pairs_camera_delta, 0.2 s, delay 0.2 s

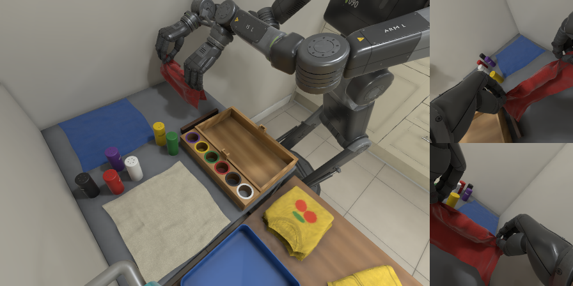R -177 -307 813, -38 76 53, -66 18 -73, 0, tips 18 47 121, 21 60 126, 3 53 124, -13 50 122, -27 52 109. L -67 -201 738, -12 60 79, 77 -45 46, 0, tips 17 -46 121, 18 -59 126, 4 -53 123, -13 -51 122, -27 -53 109. Base. Camera 608, 8 -62 -78

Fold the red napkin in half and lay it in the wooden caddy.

R: position x=+13 y=-8 z=-22 rotation rx=+0.0 ry=+0.0 rz=-0.1 thumb thumb_x=+2 thumb_y=+23 thumb_z=-13 index index_x=-1 index_y=-21 index_z=-9 middle middle_x=+1 middle_y=-6 middle_z=-3 ring ring_x=+0 ring_y=+0 ring_z=+0 little little_x=+0 little_y=+0 little_z=+0 | L: position x=+13 y=-8 z=-22 rotation rx=+0.0 ry=+0.1 rz=-0.1 thumb thumb_x=+3 thumb_y=-22 thumb_z=-12 index index_x=+2 index_y=+20 index_z=-8 middle middle_x=+0 middle_y=+5 middle_z=-2 ring ring_x=+0 ring_y=+0 ring_z=+0 little little_x=+0 little_y=-1 little_z=+0 | base forward=+0 left=+0 turn_left=+0.0
